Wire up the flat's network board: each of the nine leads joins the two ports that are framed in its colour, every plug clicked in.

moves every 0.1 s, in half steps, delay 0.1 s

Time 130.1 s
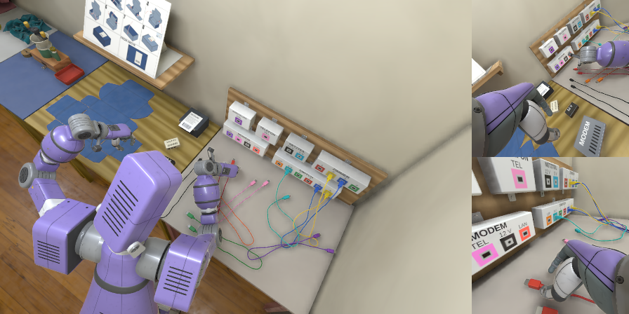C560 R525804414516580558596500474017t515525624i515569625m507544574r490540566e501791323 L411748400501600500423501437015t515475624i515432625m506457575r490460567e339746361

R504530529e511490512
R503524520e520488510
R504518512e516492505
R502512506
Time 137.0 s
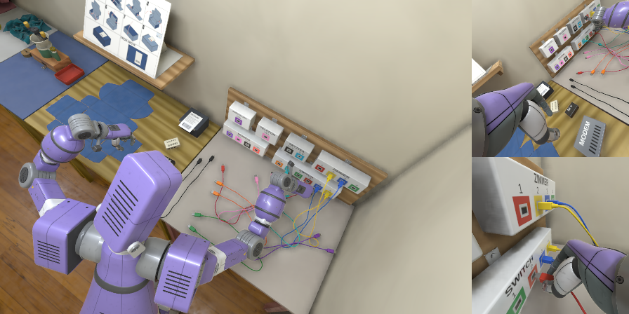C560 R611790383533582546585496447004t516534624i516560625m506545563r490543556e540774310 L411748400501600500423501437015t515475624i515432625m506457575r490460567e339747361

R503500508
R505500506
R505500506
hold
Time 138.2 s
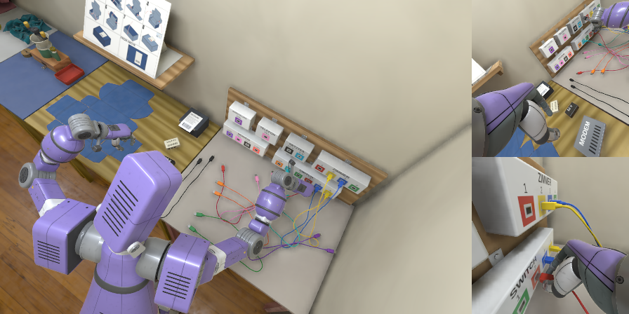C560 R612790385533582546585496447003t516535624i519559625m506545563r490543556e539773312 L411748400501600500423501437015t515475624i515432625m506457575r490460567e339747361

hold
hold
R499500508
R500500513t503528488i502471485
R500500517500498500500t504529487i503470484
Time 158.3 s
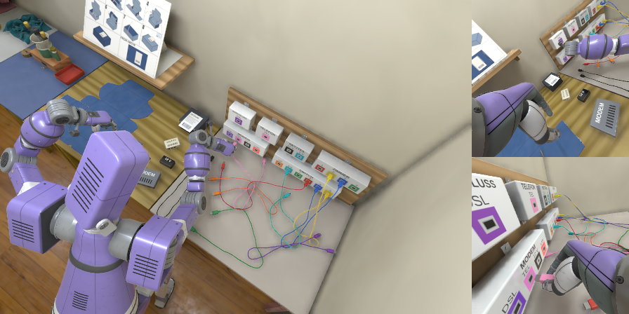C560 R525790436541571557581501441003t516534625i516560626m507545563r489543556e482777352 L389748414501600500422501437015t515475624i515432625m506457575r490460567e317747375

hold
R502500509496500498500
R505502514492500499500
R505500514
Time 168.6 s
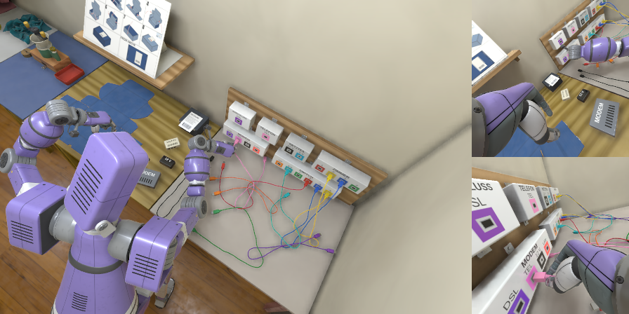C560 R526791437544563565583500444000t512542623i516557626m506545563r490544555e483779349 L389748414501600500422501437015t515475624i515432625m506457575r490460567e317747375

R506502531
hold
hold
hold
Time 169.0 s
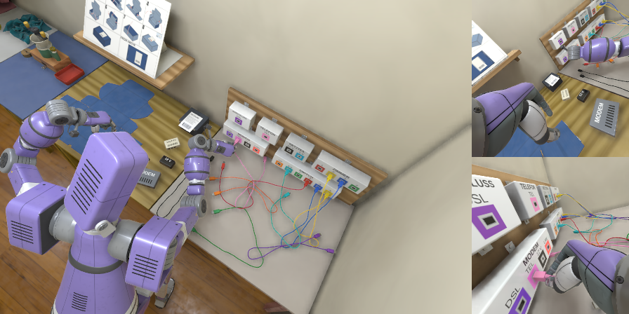C560 R526792438544563565583500444000t512542623i516557626m506545563r490544555e483779349 L389748414501600500422501437015t515475624i515432625m506457575r490460567e317747375

hold
R501496514
R498496504t506524489
R498498504t505515493i504479490m500500502r500499503
Rt503497499i501497497m500498504r500499505
Rt502485501i499510499m500499509r500497508
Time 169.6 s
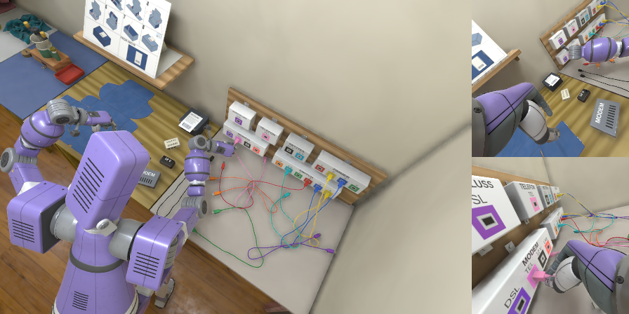C560 R526792438543562566584500445000t513542623i516557626m506545564r490543557e483780348 L389748414501600500422500437015t515475624i515432625m506457575r490460567e317747375

Rt502483502i499512500r500499506
Rt500486501i499511500m500500505r500499505
Rt500494500i499508500m500500502r500499503
Rt500499500i500501500m500500502r500499502
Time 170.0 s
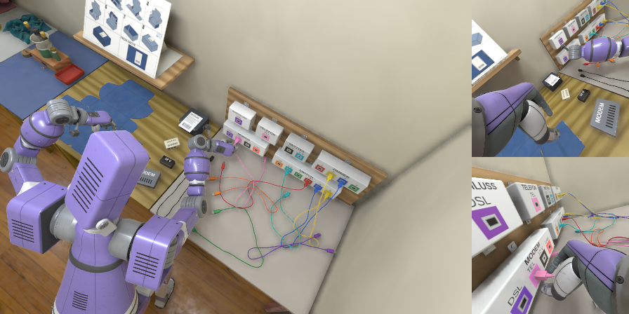C560 R525791439543562566584500446015t515526624i515568625m506543573r490541564e483780348 L389748415501600500423501437015t515475624i515432625m506457575r490460567e317747375

Ri500498500
hold
R499496498
R493480488
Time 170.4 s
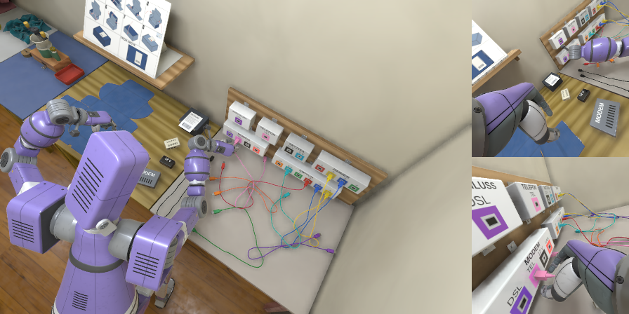C560 R525792439542562566584500446016t515525624i515569625m506543574r490540566e483780348 L389748414501600500422500437015t515475624i515432625m506457575r490460567e317747375

R488460474
R482438456500496500500
R481428444498488501500e524518469
R486440448497476502500
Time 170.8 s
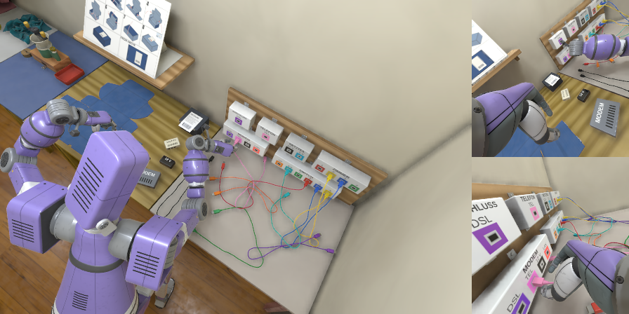C560 R522782432541562567585500448016t515525624i515569625m506543574r490540566e485783344 L389748414501600500422501437015t515475624i515432625m506457575r490460567e317747375

R493456458496466501500
R498470467496462501500
R498476471496460501500
R501478472496460501500
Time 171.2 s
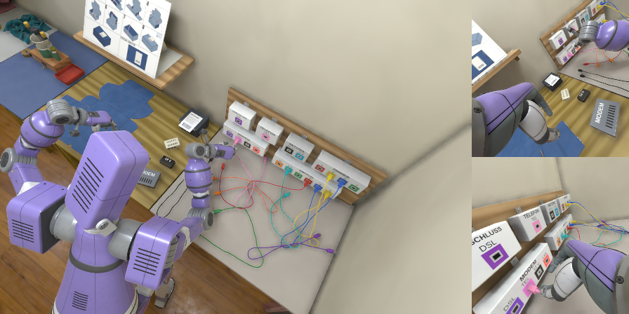C560 R520774425526564573594500466016t515525624i515569625m506543574r490540566e491786337 L389748414501600500422501437015t515475624i515432625m506457575r490460567e317747375

R501480472496458501500e546504451
R501482472496458501500e547500450
R503484470496460501500e546498451
R503488470496460501500
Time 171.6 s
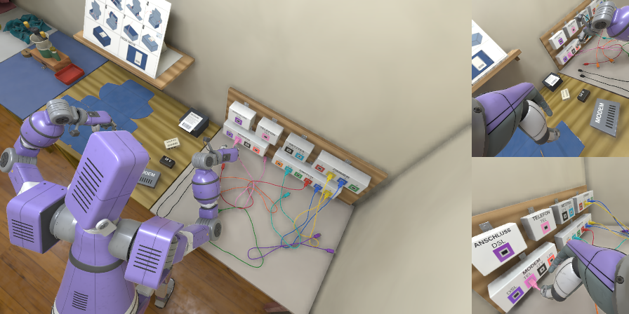C560 R519770418501567575600500499016t515525624i515569625m506543574r490540566e502787324 L389748414501600500422501437015t515475624i515432625m506457575r490460567e317747375

R502490473496460501500
R504490472497460500500
R504492472496460498500
R504494472496460498500
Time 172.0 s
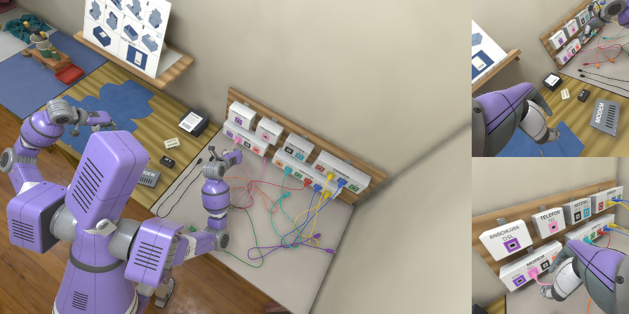C560 R519767412481569570596500527016t515525624i515569625m506543574r490540566e510786315 L389748414501600500422501437015t515475624i515432625m506457575r490460567e317747375

R504496475494460499500
R505498476497460500500
R503500478497462500500
R504500485497476500500
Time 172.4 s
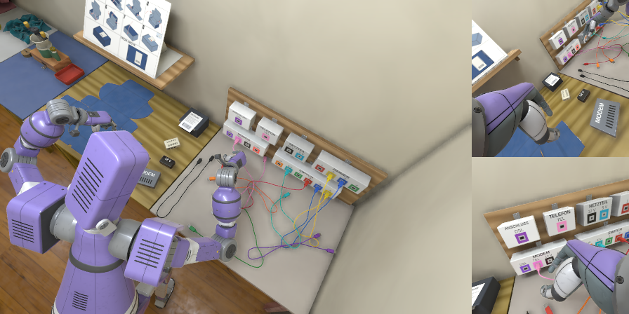C560 R519767407463571560585500553016t515525624i515569625m506543574r490540566e516783306 L389748414501600500422501437015t515475624i515432625m506457575r490460567e317747375

hold
hold
R498500501500500500500
R499500498500498500500
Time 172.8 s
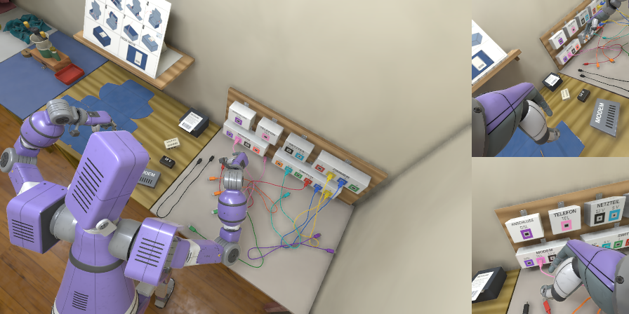C560 R520767405459572556581500559016t515525624i515569625m506543574r490540566e517782305 L389748414501600500422501437015t515475624i515432625m506457575r490460567e317747375

R500502490499484498500
R504506482498470497500
R506506478498460497500
R505508476496458498500
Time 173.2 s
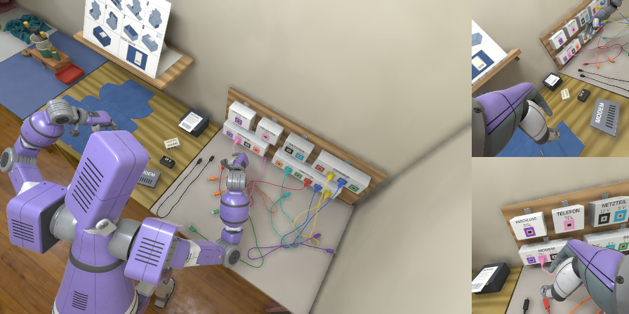C560 R519767403454573551574500567016t515525624i515569625m506543574r490540566e519781303 L389748414501600500422501437015t515475624i515432625m506457575r490460567e317747375

R503508478498458497500
R504512479498460497500
R504514479498460497500
R503516480498460497500
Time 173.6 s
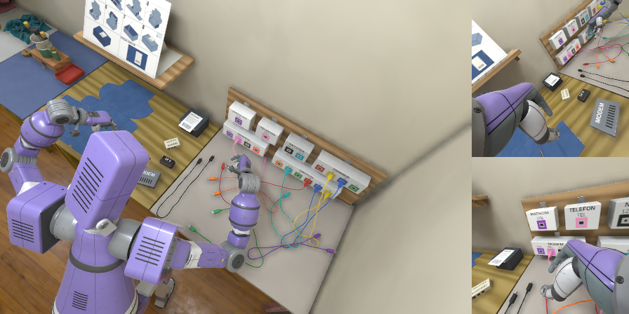C560 R520770397442575532548500588016t515525624i515569625m506543574r490540566e523776299 L389748414501600500422501437015t515475624i515432625m506457575r490460567e317747375

R501516482499460496500
R501518482499460496500
R502520483499460496500
R502522483499460496500
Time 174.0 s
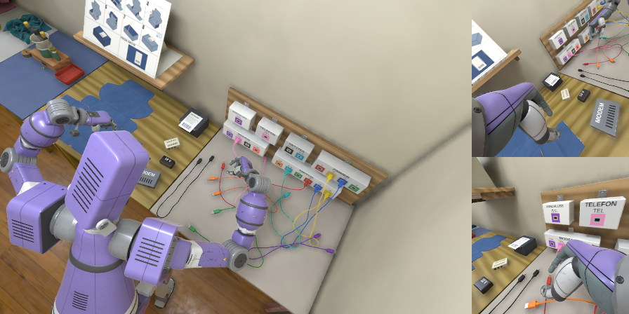C560 R520773393437577514521500598016t515525624i515569625m506543574r490540566e525773301 L389748414501600500422501437015t515475624i515432625m506457575r490460567e317747375

R501524484499460496500
R499526486499460496500
R500528487501460494500
R498532487501460494500
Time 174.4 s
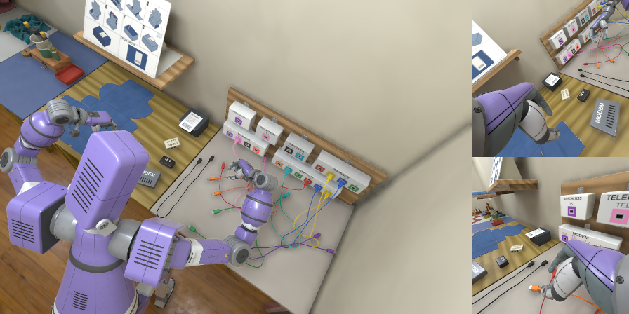C560 R520778389438578498496500600016t515525624i515569625m506543574r490540566e526771304 L389748414501600500422501437015t515475624i515432625m506457575r490460567e317747375

R496542485501460494500
R497554482501464494500
R496570481500478497500
R491580482
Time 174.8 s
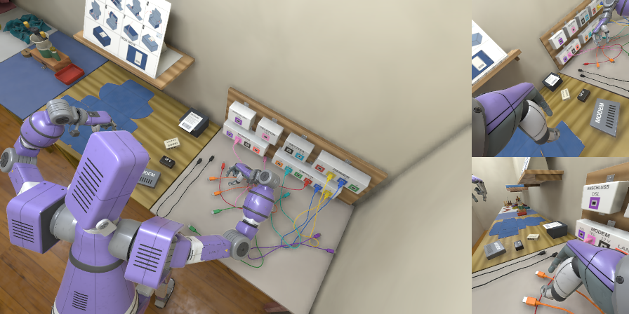C560 R520788385444581481467499594016t515525624i515569625m506543574r490540566e525771309 L389748414501600500422501437015t515475624i515432625m506457575r490460567e317747375

R492572486
R495550494
R496528498
hold
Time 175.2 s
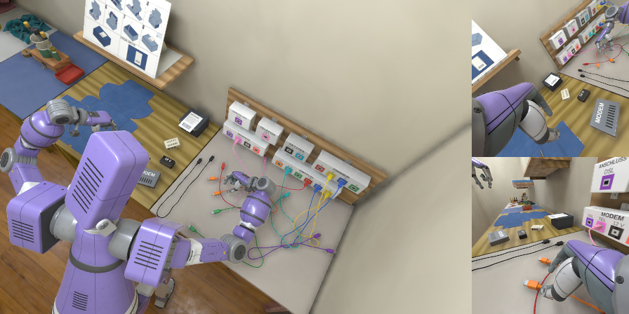C560 R519801382444581480466500594016t515525624i515569625m506543574r490540566e523776306 L389748414501600500422501437015t515475624i515432625m506457575r490460567e317747375

hold
hold
hold
hold
R488506497498498501500
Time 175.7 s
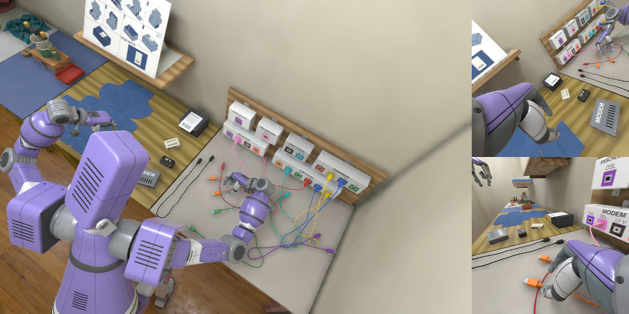C560 R518802382445581480466500594016t515525624i515569625m506543574r490540566e523776306 L389748414501600500422501437015t515475624i515432625m506457575r490460567e317747375

R476514491500498503500
R466524488498498504500
R466530488498500504500
R471532492498500504500
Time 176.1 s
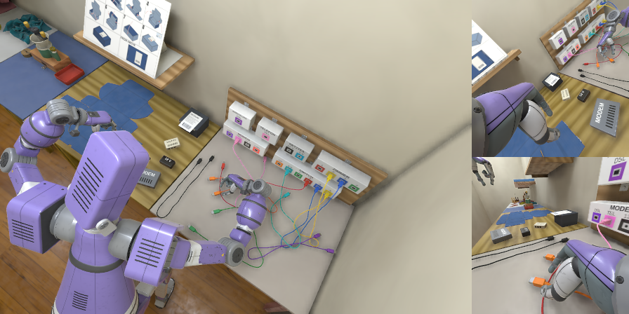C560 R513806380443579478465500594016t515525624i515569625m506543574r490540566e520779303 L389748414501600500422501437015t515475624i515432625m506457575r490460567e317747375

R478528494
R488520497
R493514498
R498508497
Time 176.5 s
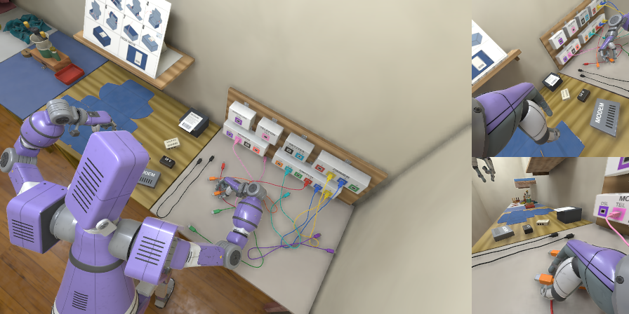C560 R509810379442579478465500594016t515525624i515569625m506543574r490540566e518781301 L389748414501600500422501437015t515475624i515432625m506457575r490460567e317747375

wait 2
Rt499502500i500499500
Rt499504500i500496500
hold
R498502501t499505500i500496500
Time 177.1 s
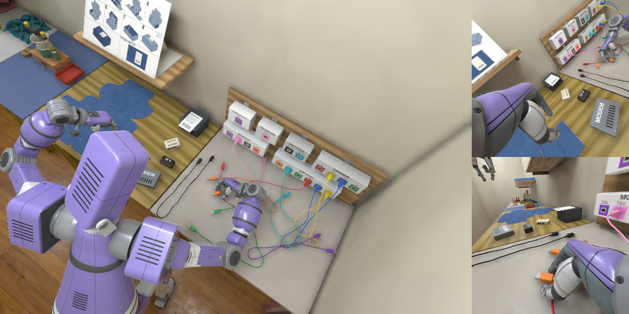C560 R509811379442579478465500594013t516527624i515567625m506543574r490540566e518781301 L389748414501600500422501437015t515475624i515432625m506457575r490460567e317747375

Rt499505500i500496500
Ri500496500
Rt499505500i500496500
Rt498505500i500496500
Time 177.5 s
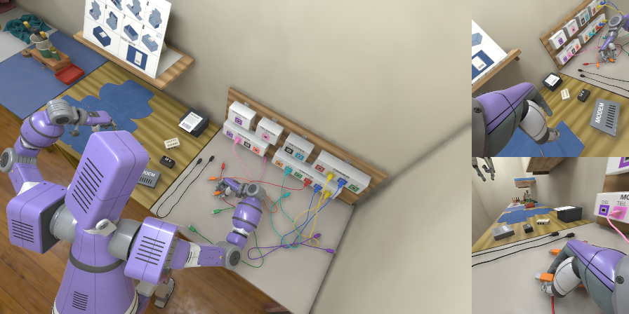C560 R509811379442579478465500594007t516531625i515563625m506543574r490540566e518781301 L389748414501600500422501437015t515475624i515432625m506457575r490460567e317747375

Rt499506499i501495500
Rt499505498i501496499
Rt499510497i501491497m500500497r500500498
Rt500515494i502486494r500500497
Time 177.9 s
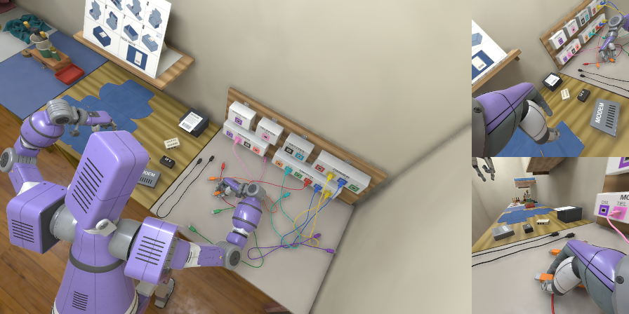C560 R509811379442579478465500594004t516533625i516561626m506543574r490540566e518781301 L389748414501600500422501437015t515475624i515432625m506457575r490460567e317747375

Rt500516494i502485494m500500497r500500497
Rt500517495m500500497r500500497
Rt500512497i502490497m500500497r500500497
Rt499510498i501491498m500500497r500500497
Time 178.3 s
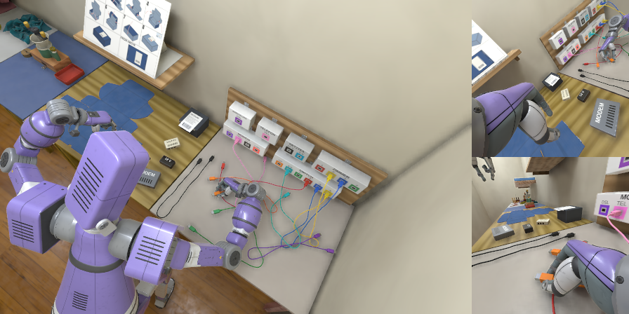C560 R509811379442579478465500594003t517534624i516560625m507544571r490540563e518781301 L389748414501600500422501437015t515475624i515432625m506457575r490460567e317747375

Rt500511496i502489497m500500497r500500497
Rt500513496i502487496m500500497r500501497
Rt500515495i502486495m500500497r500501497
R500496500t500513496i502487496m500500497
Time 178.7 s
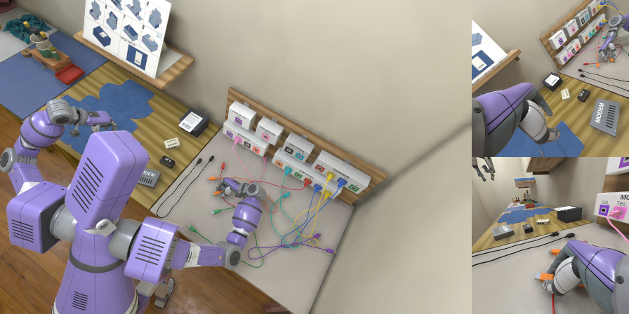C560 R509811379442579478465500594003t516534625i516560625m507544566r490541558e518781301 L389748414501600500422501437015t515475624i515432625m506457575r490460567e317747375

R500488500t500514495i502486495m500500497r500501499
R500474500t501513496i502488496m500501498r500501499
R500462500t500508498i501492498r500501499
R500454500t500507498i501493498r500501500
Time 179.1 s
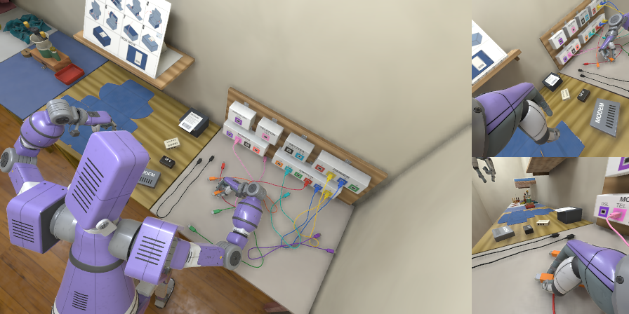C560 R509808379442579478465500594003t516535624i515560625m507544563r490542557e519781301 L389748414501600500422500437015t515475624i515432625m506457575r490460567e317747375

R500452500m500500501
R500470500
hold
hold
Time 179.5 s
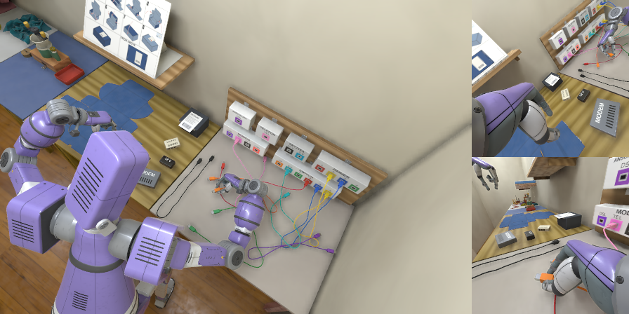C560 R509800379442579478465500594004t516534625i515561626m507545564r490543556e521778301 L389748414501600500422501437015t515475624i515432625m506457575r490460567e317747375

hold
R502484499500508500500t501511496i502489496
R505468496500516500500t501512496i502487496
R509464496500526500500t501513496m500500499
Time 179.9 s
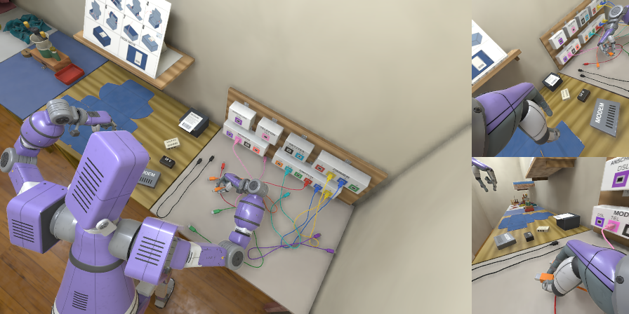C560 R510796379441579481470500595003t516534624i516560625m507545564r490543556e522778299 L389748415501600500422500437015t515475624i515432625m506457575r490460567e317747375

R509470496501534502500
R514472495501540502500r500500499
R515474494500540500500
R517478492500540500500
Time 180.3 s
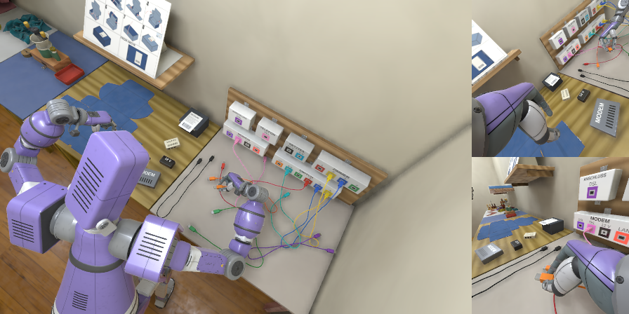C560 R512791379438579496492500600003t516535624i515560626m507545563r490543556e521778293 L389748414501600500422501437015t515475624i515432625m506457575r490460567e317747375

R518480494498540501500
R521482494498540501500
R524484495500538500500e484512472
R524486495501538502500
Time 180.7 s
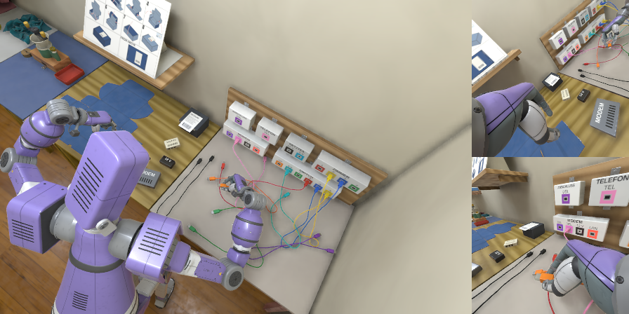C560 R516787378440578515524500597003t516535624i515560626m507545563r490543556e519780283 L389748414501600500422501437015t515475624i515432625m506457575r490460567e317747375

R526486495500540500500
R526488495500540500500
R529488496500540500500
R530492497500540500500
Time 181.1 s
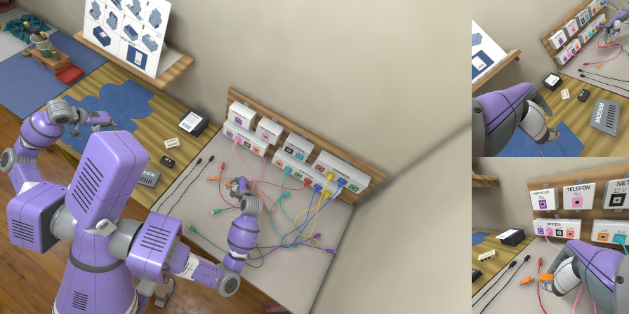C560 R522784378446578532551500586003t516535624i515560626m507545563r490543556e516782278 L389748414501600500422501437015t515475624i515432625m506457575r490460567e317747375

R530492497500540500500
R532494499500540500500
R533494500500538500500
R533498500500538500500t502512496i502487495
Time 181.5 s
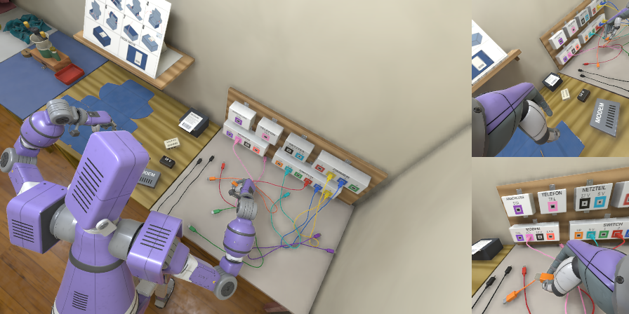C560 R529783378456578544571500571003t516535624i515560626m507545563r490543556e514783277 L389748414501600500422501437015t515475624i515432625m506457575r490460567e317747375

R534498502500540500500
R535498504500540500500
R534498505500540500500
R536502505500540500500
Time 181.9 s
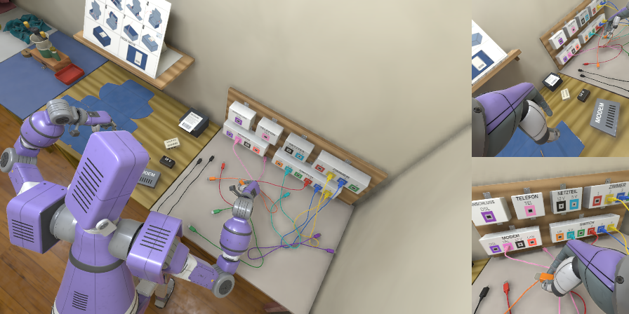C560 R537782379471578556589500545003t517534624i516560625m507545563r490543556e511786280 L389748414501600500422500437015t515475624i515432625m506457575r490460567e317747375

R538502507499540498500
R537504510499540498500
R537504510500540500500
R537506512500538500500
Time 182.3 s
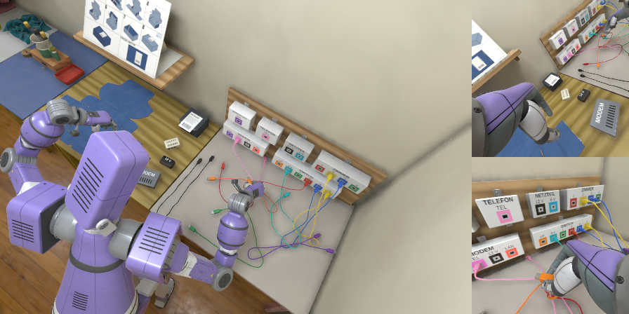C560 R546783381488578562598500518003t517534624i516560625m507545563r490543556e510789286 L389748414501600500422500437015t515475624i515432625m506457575r490460567e317747375

R538506514500540500500
R538506517500540500500
R536506518500540500500
R536508521499540498500
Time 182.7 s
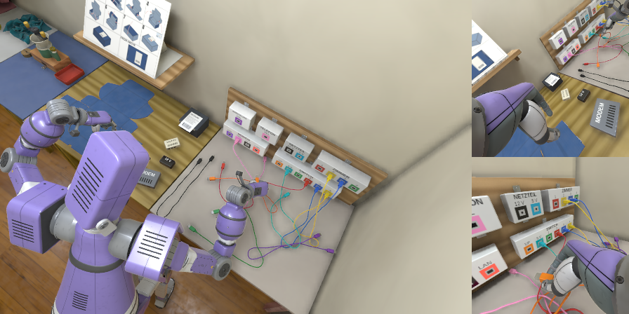C560 R553784384504578563600501493003t517534624i516560625m507545563r490543556e509790294 L389748414501600500422500437015t515475624i515432625m506457575r490460567e317747375

R537508522499540498500
R535510524500540500500
R535510526500540500500
R536512531500540500500
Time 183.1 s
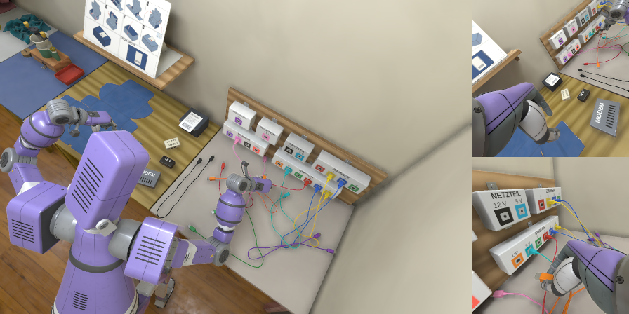C560 R561786388522578559594501465003t517534624i516560625m507545563r490543556e508790306 L389748414501600500422500437015t515475624i515432625m506457575r490460567e317747375

R539512536500538500500
R545516546502528499500t500514496i502486496
R547516552500518497500t500517494i503484494
R543516550t500519494i503481493
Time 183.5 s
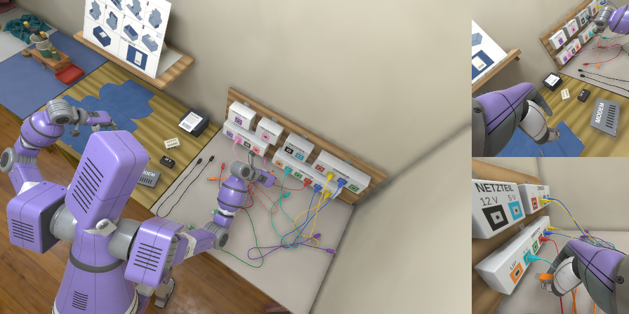C560 R572789398536578552582500443003t517534624i516560625m507545563r490543556e506784325 L389748414501600500422501437015t515475624i515432625m506457575r490460567e317747375

R530510537500502500500t501522492i504479491
R516506521t501524491i504476490
Rt501522492i504478491
Rt500514496i500485495m500501499r500501500
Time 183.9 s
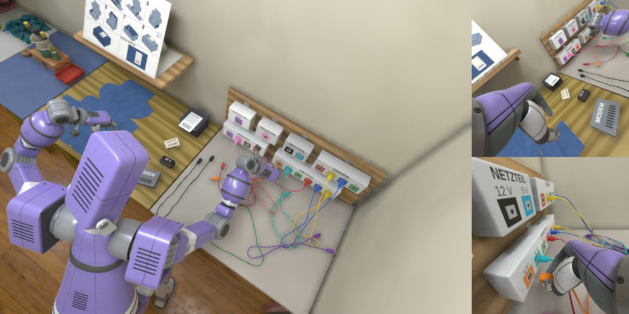C560 R576791403536578552581500442002t517535625i519559626m507545563r490543556e507781330 L389748414501600500422501437015t515475624i515432625m506457575r490460567e317747375

R500500500t501512496i498487495
Ri500488495
Rt501513496i502488496
hold
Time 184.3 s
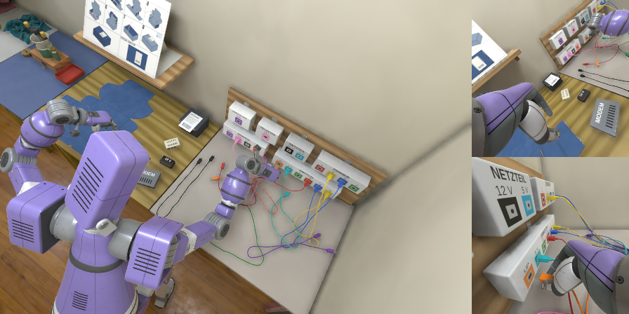C560 R576791403536578552582500442004t517534625i516560625m507546562r490544556e507781330 L389748414501600500422500437015t515475624i515432625m506457575r490460567e317747375

hold
R502500503499496498500
R504500505498490494500
R505498506498488494500
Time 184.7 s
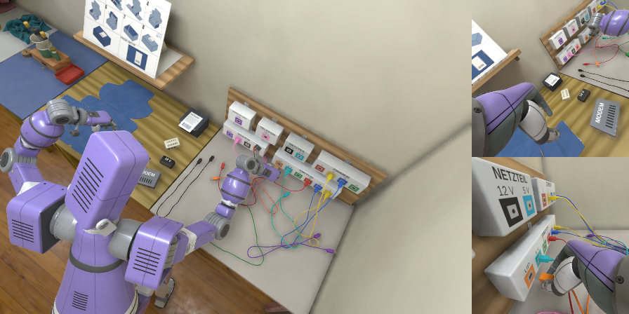C560 R576791404536577552583499445004t517534625i516560625m507546562r490544556e507781329 L389748414501600500422501437015t515475624i515432625m506457575r490460567e317747375

R505498506498490494500
R505498506
R505502506
R505500506500498500500
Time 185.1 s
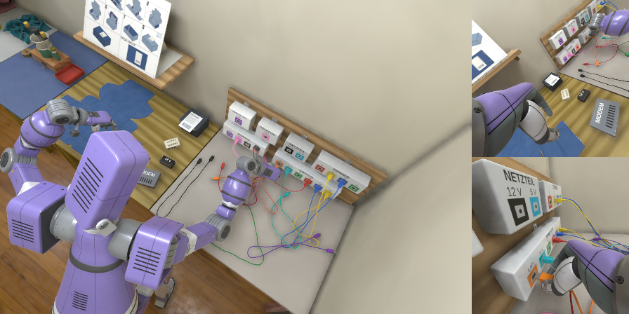C560 R577790405536577553586496448004t517534625i516560625m507546562r490544556e508781328 L389748414501600500422501437015t515475624i515432625m506457575r490460567e317747375

R503500508
R505498506
R505500506
R504500505
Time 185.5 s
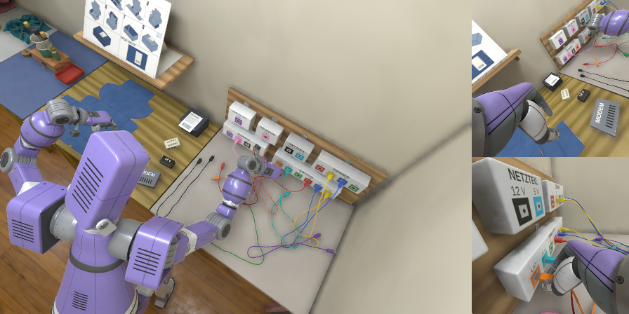C560 R578790406535577553586496449004t517534625i516560625m507546562r490544556e508780329 L389748414501600500422501437015t515475624i515432625m506457575r490460567e317747375

hold
Rt501514495i503486495
Rt501517495i503483494m500500501
Rt501519493i503481492
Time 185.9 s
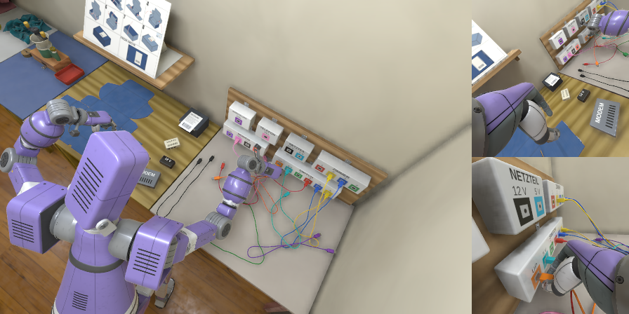C560 R578790407535577553586496449003t517534625i516560625m507546562r490544556e508780330 L389748414501600500422501437015t515475624i515432625m506457575r490460567e317747375

Rt502522492i504478491
Rt502520493i504480492
Rt501521492i501478491
Rt501524490i496475488
